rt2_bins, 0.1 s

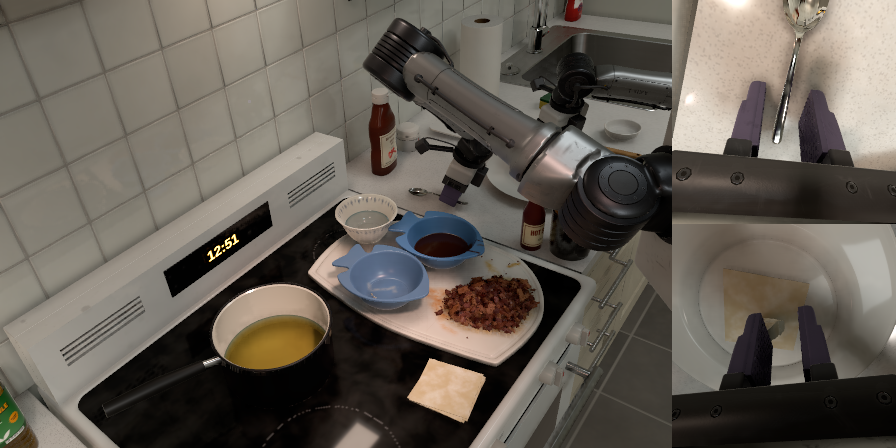R 565 81 991, 19 9 -98, 45 -89 0, 25. L 506 325 931, 18 29 -94, 85 -53 1, 30. Base. Camera -595 606 1677, 81 -1 -58, -9 -99 -10

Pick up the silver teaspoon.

0 128 128 128 128 128 128 188 128 128 127 128 128 128 173 128 128 128
